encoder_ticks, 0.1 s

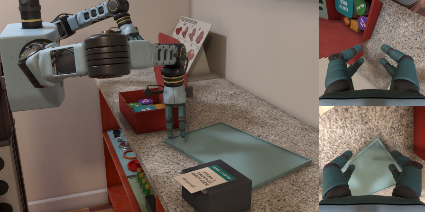R joints 117 61 -121 116 96 -77 -18, 439 -249 943, 5 0 -100, 35 94 2, 84, tips 19 -50 131, 19 50 131, -19 50 131, -19 -50 131. L joints 84 77 -64 122 109 -81 -19, 424 218 1065, 20 -43 -88, -37 80 -47, 40, tips 19 28 131, 19 -28 131, -19 -28 131, -19 28 131. Torso joints 673. Base. Camera 106 -1283 1389, 25 91 -33, 96 -27 -3
3381,2740,677,3368,3145,1175,1839,84,19,-50,131,19,50,131,-19,50,131,-19,-50,131,3002,2929,1319,3435,3285,1127,1831,40,19,28,131,19,-28,131,-19,-28,131,-19,28,131,673,0,0,2048

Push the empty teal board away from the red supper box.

3387,2716,679,3421,3173,1164,1974,84,19,-50,131,19,50,131,-19,51,131,-19,-51,131,3002,2929,1319,3435,3284,1128,1831,40,19,29,131,19,-28,131,-19,-28,131,-19,29,131,673,0,0,2048
